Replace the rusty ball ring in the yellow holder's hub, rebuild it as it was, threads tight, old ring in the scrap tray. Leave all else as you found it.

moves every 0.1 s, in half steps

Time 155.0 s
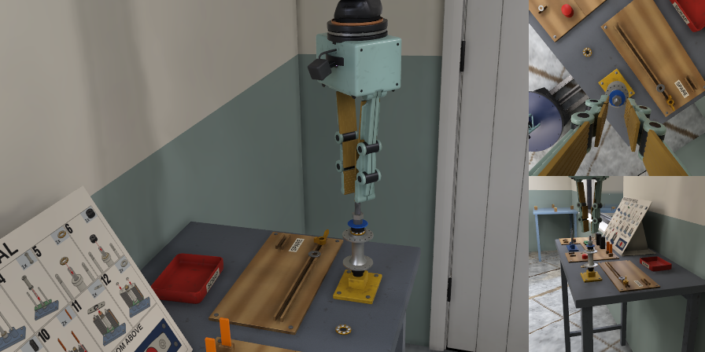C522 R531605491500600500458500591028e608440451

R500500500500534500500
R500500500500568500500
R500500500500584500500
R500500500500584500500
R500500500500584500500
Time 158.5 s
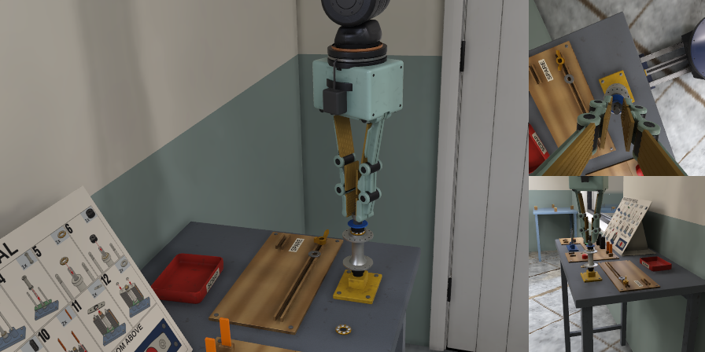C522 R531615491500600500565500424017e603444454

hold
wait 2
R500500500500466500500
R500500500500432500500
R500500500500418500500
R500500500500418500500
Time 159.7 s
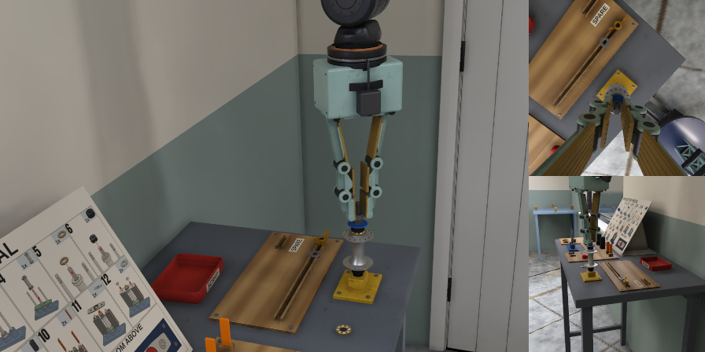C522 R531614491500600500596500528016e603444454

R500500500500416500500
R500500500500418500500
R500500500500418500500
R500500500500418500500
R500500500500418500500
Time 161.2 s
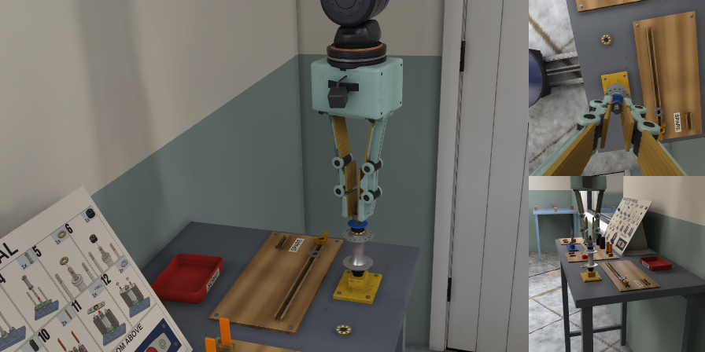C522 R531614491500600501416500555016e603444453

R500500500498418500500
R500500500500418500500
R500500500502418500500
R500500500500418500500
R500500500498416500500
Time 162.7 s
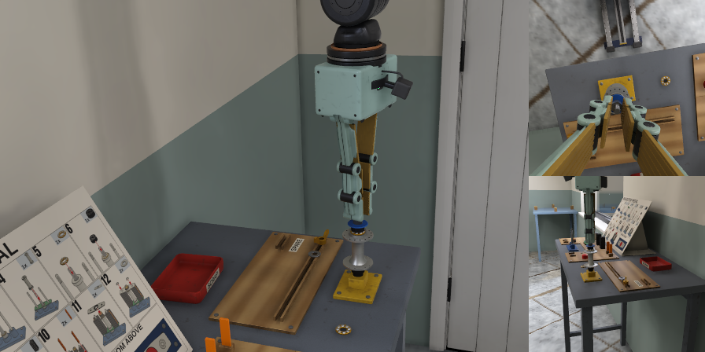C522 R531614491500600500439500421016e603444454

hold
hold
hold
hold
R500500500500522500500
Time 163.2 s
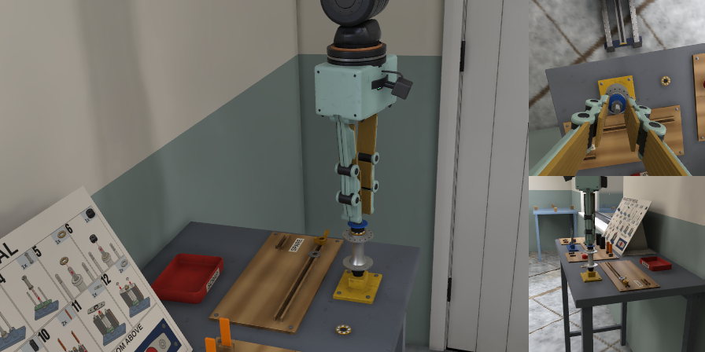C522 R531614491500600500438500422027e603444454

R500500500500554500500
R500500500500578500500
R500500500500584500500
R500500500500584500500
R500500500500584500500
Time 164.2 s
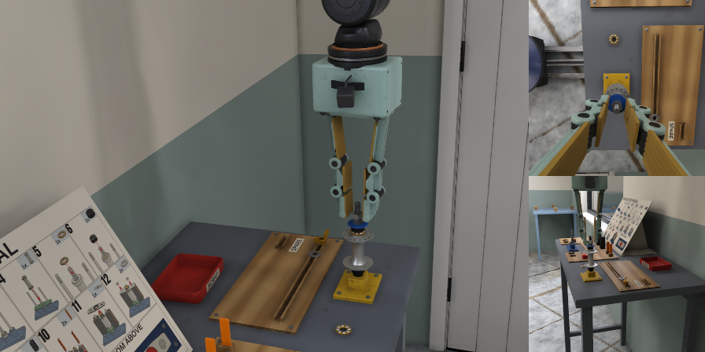C522 R531614491500600500417500555027e603444454

R500500500500584500500
R500500500500584498500
R500500500500584498500
R500500500500582500500
R500500500500584500500
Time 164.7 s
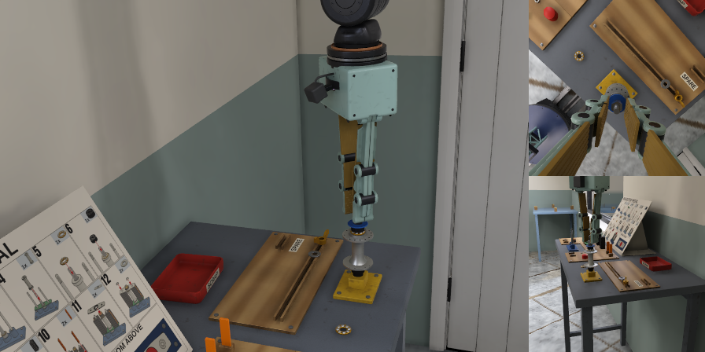C522 R531614491500600500479500598027e603444454

R500500500500584500500
R500502500500584500500
R500500500500584500500
R500500500500584500500
R500500500500584500500
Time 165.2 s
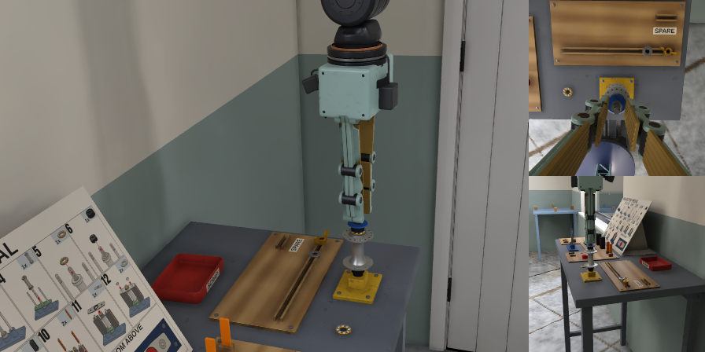C522 R531614491500600500553500585027e603444454

R500500500500584500500
R500500500500584500500
R500500500500584500500
R500500500500584500500
R500500500500582500500
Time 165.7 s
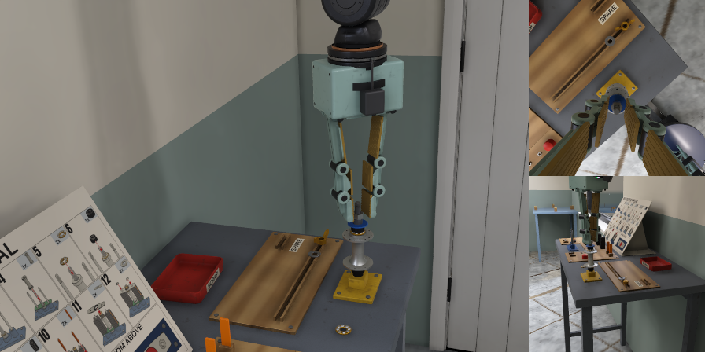C522 R531614491500600500597500523027e603444454

R500500500500584500500
R500500498500584500500
R500500500500584500500
R500500500500584500500
R500500500500584500500
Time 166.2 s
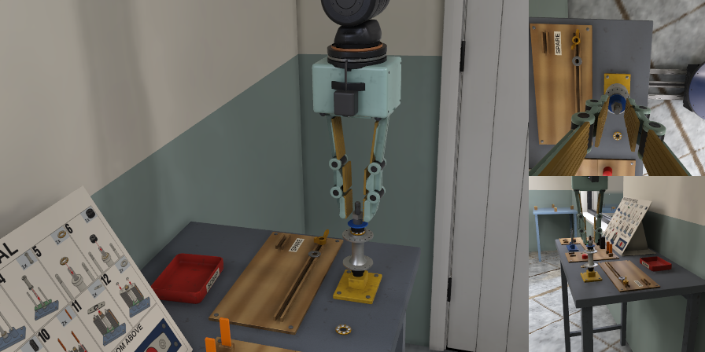C522 R531614491500600500586500448027e603444454

R500500500500582500500
R500500500500582500500
R500500500500582500500
R500500500500558500500
R500500500
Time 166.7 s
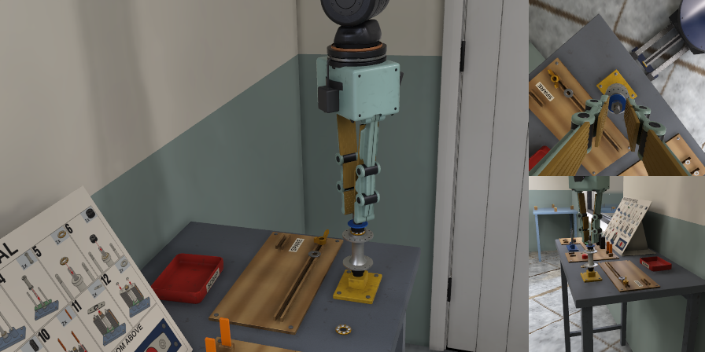C522 R531614491500600500538500407027e603444454

hold
R500500500500498500481
R500500500
R500500500500500500500
hold
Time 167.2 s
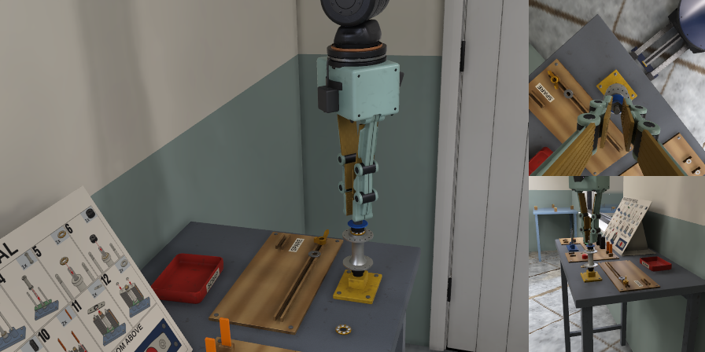C522 R531614491500600500538500408016e603444454

R500500500500498500500
R500500500500472500500
R500500500500440500500
R500500500500420500500
R500500500500416500500
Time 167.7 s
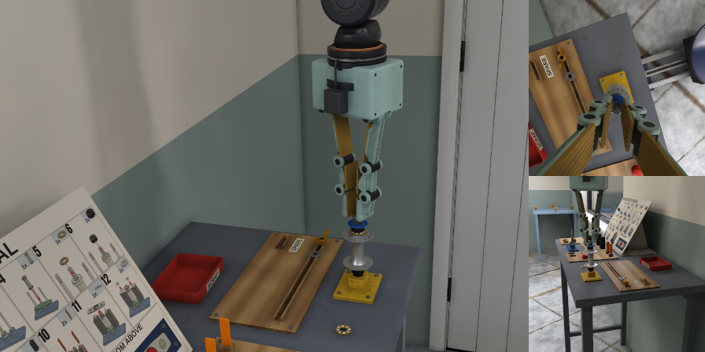C522 R531614491500600500574500433016e603444454

R500500500500416500500
R500500500500416500500
R500500500500416500500
R500500500500416500500
R500500500500416500500
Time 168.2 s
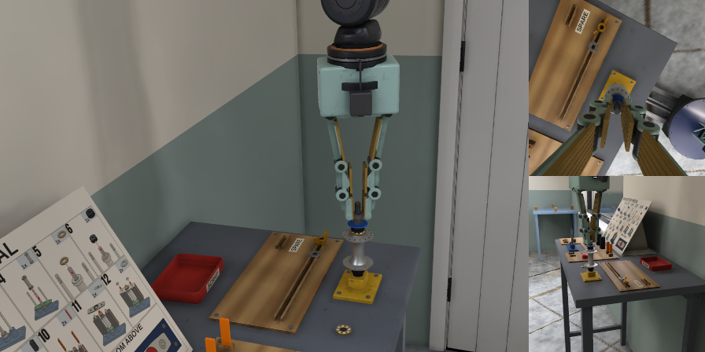C522 R531614491500600500600500497016e603444454

R500500500500416500500
R500500500500416500500
R500500500500418500500
R500500500500416500500
R500500500500416500500
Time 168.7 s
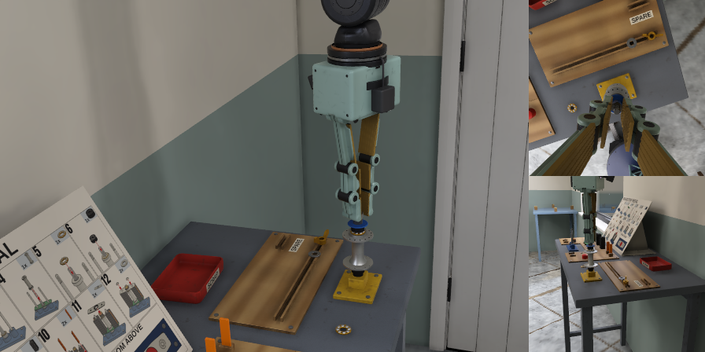C522 R531614491500600500568500573016e603444454

R500500500500416500500
R500500500500416500500
R500500500500416500500
R500500500500416500500
R500500500500416500500
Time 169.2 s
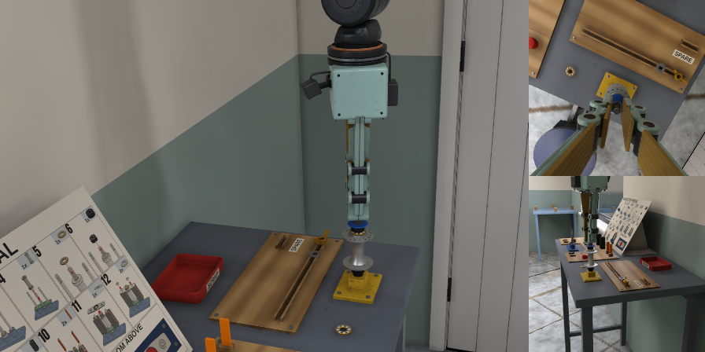C522 R531614491500600500498500600016e603444454

R500500500500416500500
R500500500500416500500
R500500500500416500500
R500500500500416500500
R500500500500418500500
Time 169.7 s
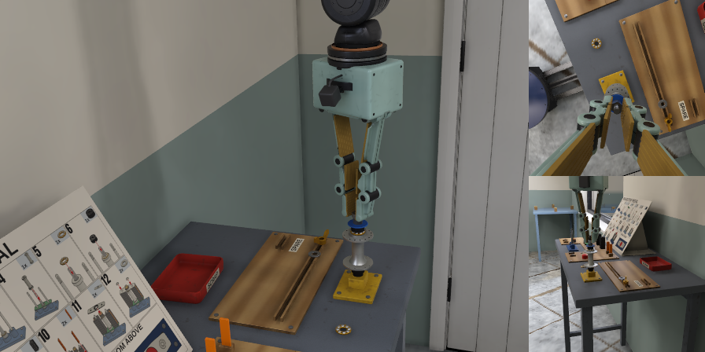C522 R531614491500600500429500570016e603444454

R500500500500416500500
R500500500500416500500
R500500500500416500500
R500500500500416500500
R500500500500416500500
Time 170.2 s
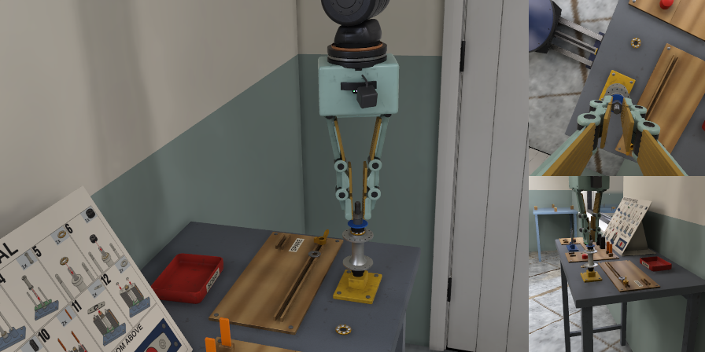C522 R531614491500600500400500508016e603444454

R500500500500416500500
R500500500500416500500
R500500500500416500500
R500500500500416500500
R500500500500422500500
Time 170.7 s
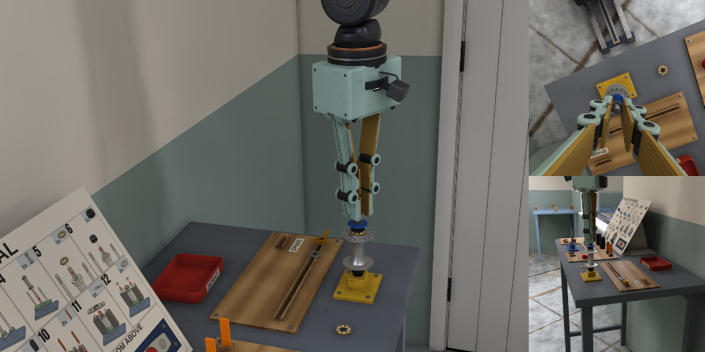C522 R531614491500600500428500431016e603444454

R500500500500450500500
hold
hold
hold
R500500500500500500511
hold
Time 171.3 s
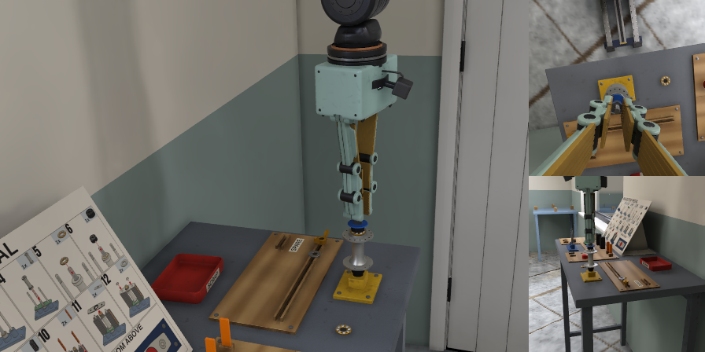C522 R531614491500600500439500421016e603444454

hold
hold
hold
hold
R500500500500518500500
R500500500500552500500
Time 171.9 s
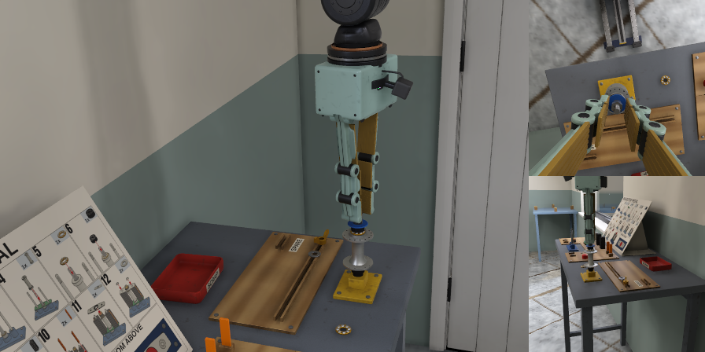C522 R531614491500600500436500424027e603444454

R500500500500576500500
R500500500500584500500
R500500500500584500500
R500500500500584500500
R500500500500584500500
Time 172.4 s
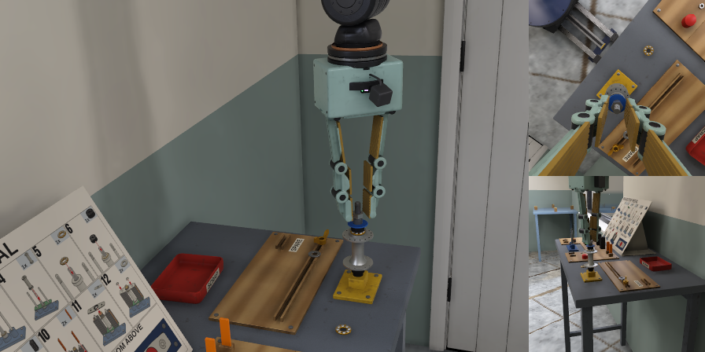C522 R531614491500600500401500487027e603444454

R500500500500584500500
R500500500500584500500
R500500500500584500500
R500500500500584500500
R500500500500584500500
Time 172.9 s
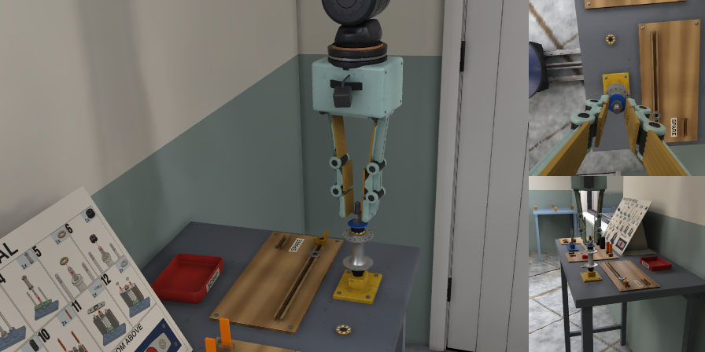C522 R531614491500600500420500560027e604444454

R500500500500584500500
R500500500500584500500
R500500500500584500500
R500500500500582500500
R500500500500584500500
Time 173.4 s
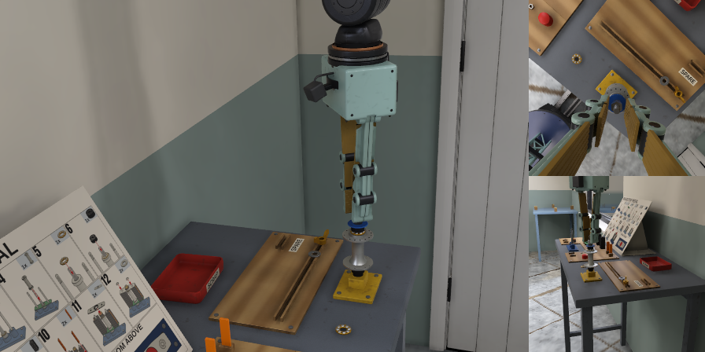C522 R531614491500600500485500599027e604444454

R500500500500584500500
R500500500500584500500
R500500500500582500500
R500500500498584500500
R500500500498584500500
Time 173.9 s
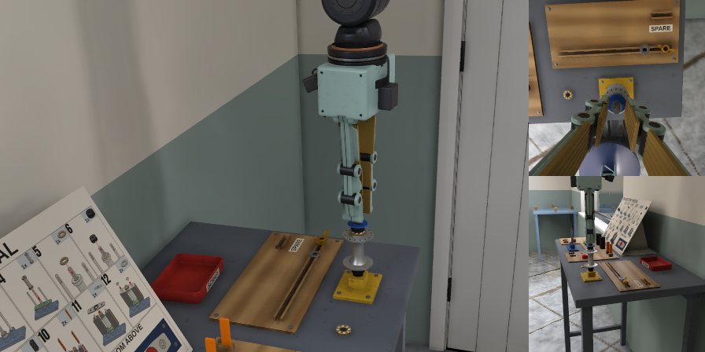C522 R531614491500600500558500581027e603444454

R500500500500584500500
R500500500500584500500
R500500500500584500500
R500500500500584500500
R500500498500584500500
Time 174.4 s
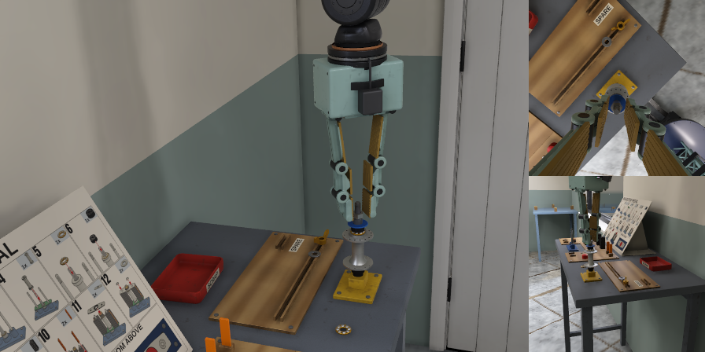C522 R531614491500600500599500517027e603444454

R500500500500584500500
R500500500500584500500
R500500500500584500500
R500500500500584500500
R500500500500584500500
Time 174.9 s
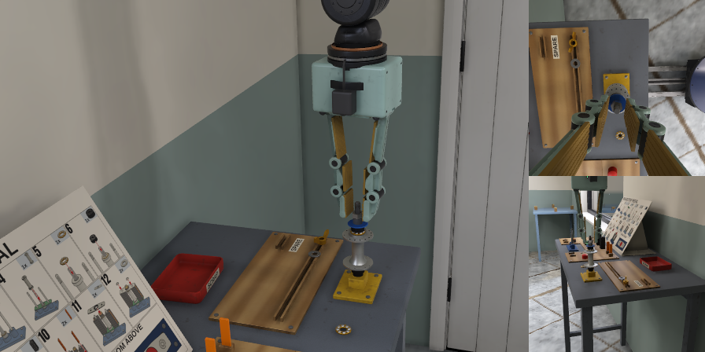C522 R531614491500600500582500443027e603444454

R500500500500584500500
R500500500500582500500
R500500500500558500500
R500500500500526500500
hold
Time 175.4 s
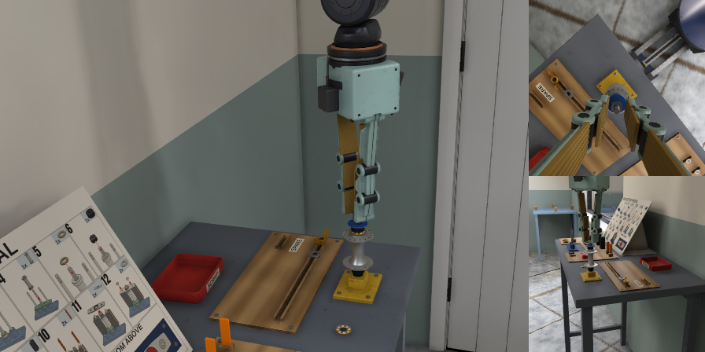C522 R531614491500600500538500407027e603444454

R500500500500498500481
hold
hold
hold
hold
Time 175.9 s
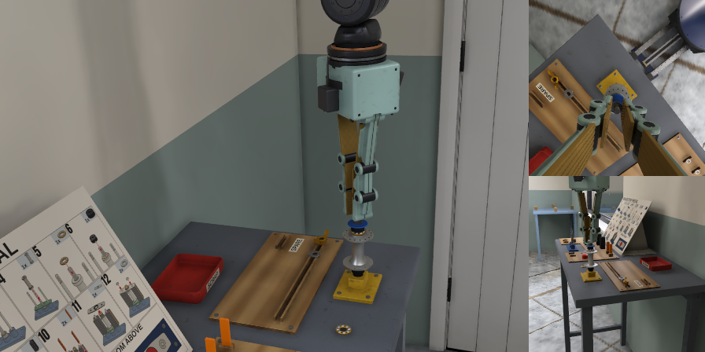C522 R531614491500600500538500408016e603444454

R500500500500476500500
R500500500500442500500
R500500500500422500500
R500500500500416500500
R500500500500416500500
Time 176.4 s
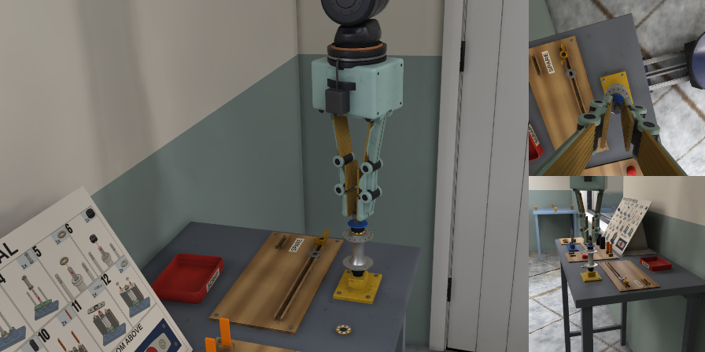C522 R531614491500600500578500438016e603444454

R500500500500416500500
R500500500500416500500
R500500500500416500500
R500500500500416500500
R500500500500416500500
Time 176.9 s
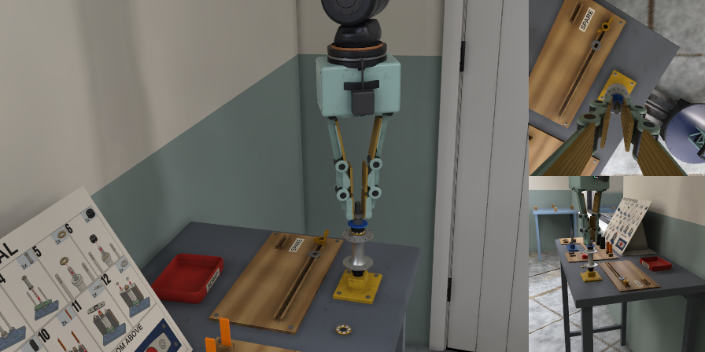C522 R531614491500600500599500510016e603444454

R500500500500416500500
R500500500500416500500
R500500500500418500500
R500500500500416500500
R500500500500416500500
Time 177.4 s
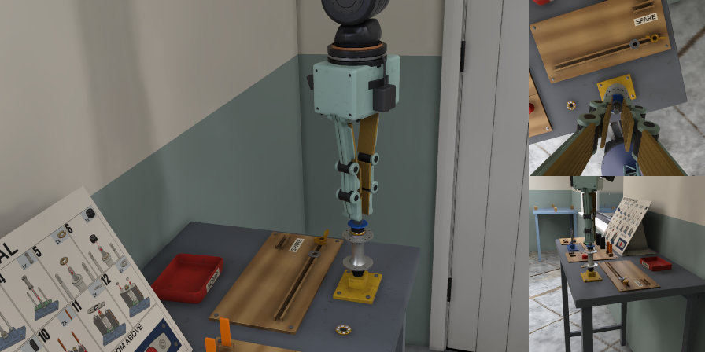C522 R531614491500600500570500572016e603444454

R500500500500416500500
R500500500500416500500
R500500500500416500500
R500500500500416500500
R500500500500416500500
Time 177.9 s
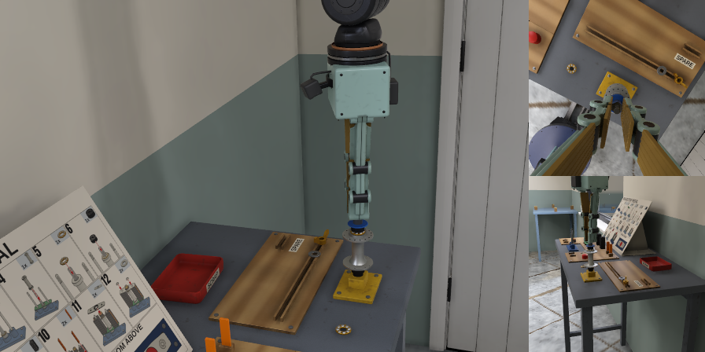C522 R531614491500600500500500600016e603444454

R500500500500416500500
R500500500500416500500
R500500500500416500500
R500500500500416500500
R500500500500416500500
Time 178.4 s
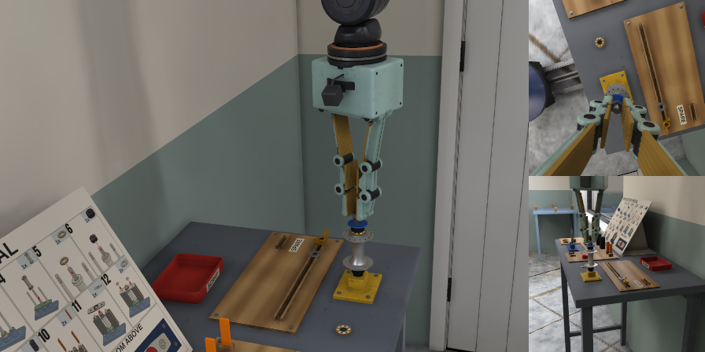C522 R531614491500600500424500565016e603444454

R500500500500416500500
R500500500500416500500
R500500500500416500500
R500500500500416500500
R500500500500416500500
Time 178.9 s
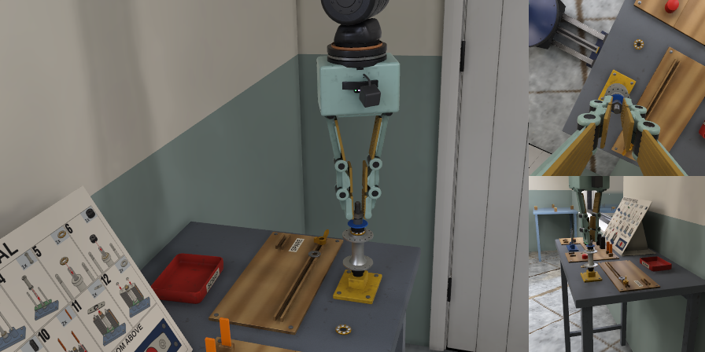C522 R531614491500600500400500494016e603444454

R500500500500416500500
R500500500500416500500
R500500500500416500500
R500500500500420500500
R500500500500448500500
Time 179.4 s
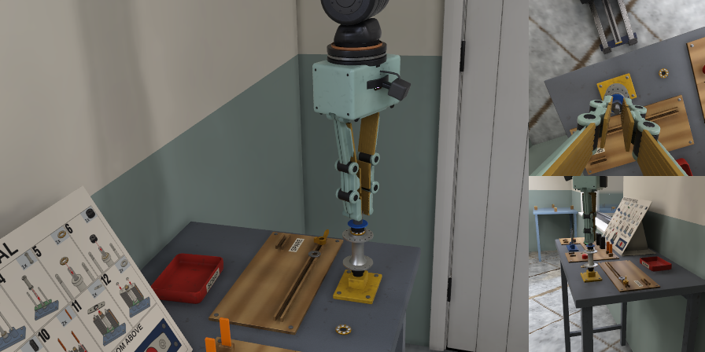C522 R531614491500600500432500426016e603444454

R500500500500480500500
hold
hold
R500500500500500500511
hold
hold
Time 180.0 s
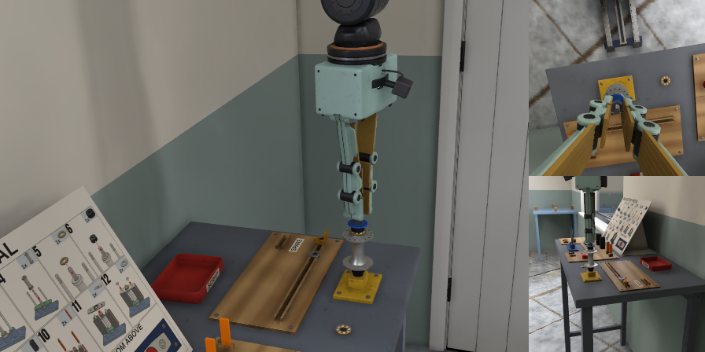C522 R531614491500600500439500421017e603444454

hold
R500500500500504500500
R500500500500532500500
R500500500500564500500
R500500500500580500500
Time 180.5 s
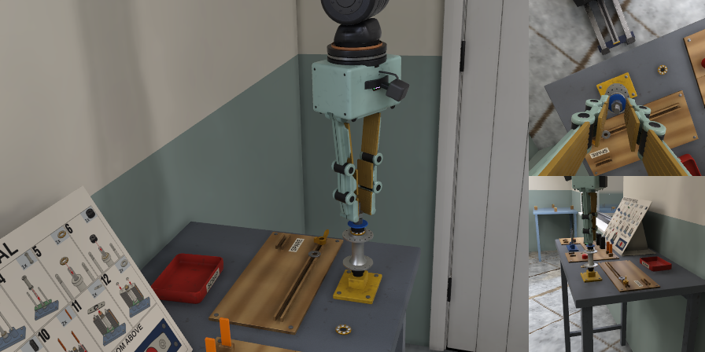C522 R531614491500600500418500443027e603444454

R500500500500584500500
R500500500500584500500
R500500500500584500500
R500500500500584500500
R500500500500584500500
